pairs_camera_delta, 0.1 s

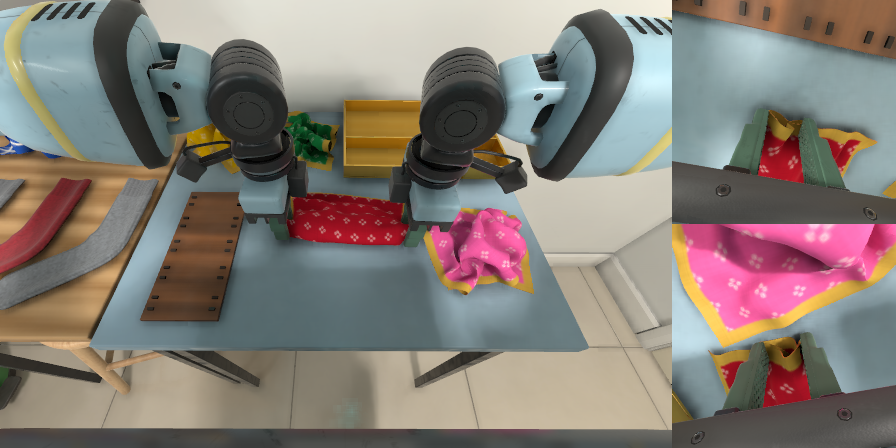R 114 8 430, 0 59 81, -4 81 -59, 30. L -81 -2 434, 1 58 82, 3 -81 58, 29. Base. Head 0 54. Camera 369, 0 -58 -81

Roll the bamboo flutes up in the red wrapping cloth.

R: position x=-1 y=+1 z=-2 rotation rx=-0.1 ry=+0.0 rz=-0.1 grip=-8 | L: position x=+2 y=+2 z=+0 grip=-10
